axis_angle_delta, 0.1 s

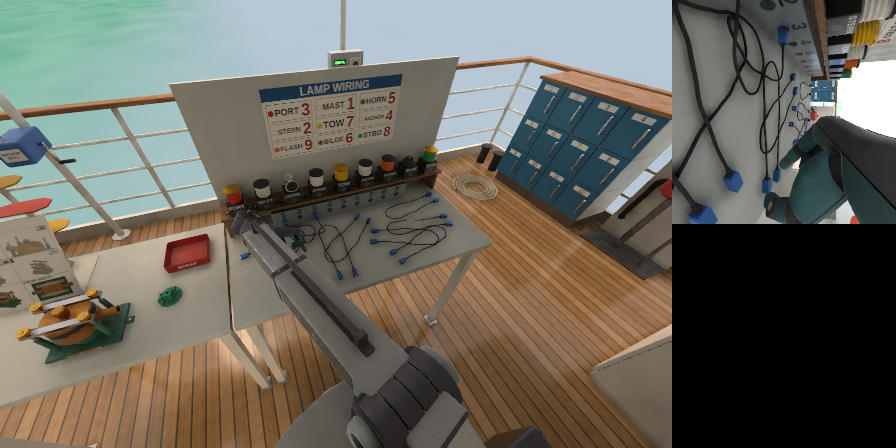R 622 -3 90, -64 -26 -72, 38 -93 0, 14, tips 14 24 122, 15 71 123, 6 36 87, -8 32 78, -18 32 70. Base. Camera 27 136 836, 64 -31 -71, -44 -90 0

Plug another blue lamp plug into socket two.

position: -0.8 -0.6 -3.2; gripper: 1.4; thumb: 0.0 0.0 0.0; index: 0.0 0.0 0.0; middle: 0.0 0.0 -0.1; ring: 0.0 0.0 -0.1; little: 0.0 0.0 0.1
base: 0.0 0.0 0.0
